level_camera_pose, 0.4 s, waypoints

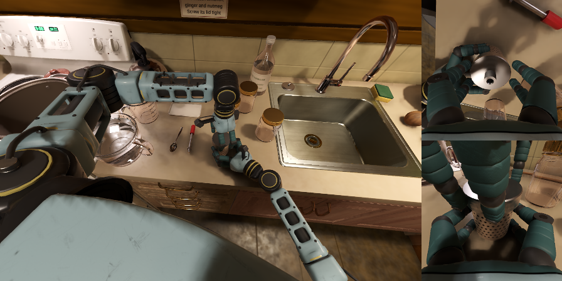R 40 549 335, -66 21 72, 73 0 68, 53, tips 19 -34 130, 19 36 131, -19 36 131, -19 -35 131. L 40 494 340, 1 100 0, -30 0 96, 66, tips 19 41 131, 19 -41 131, -19 -42 131, -19 41 131. Base. Head 27 56. Camera 577, 0 83 55, 100 0 0
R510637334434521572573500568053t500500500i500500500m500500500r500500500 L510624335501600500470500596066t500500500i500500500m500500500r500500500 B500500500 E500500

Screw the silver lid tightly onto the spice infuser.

R510637334434521572573500568038t500530491i500453479m500452479r500547479 L510624335501600500404501527066r500501500
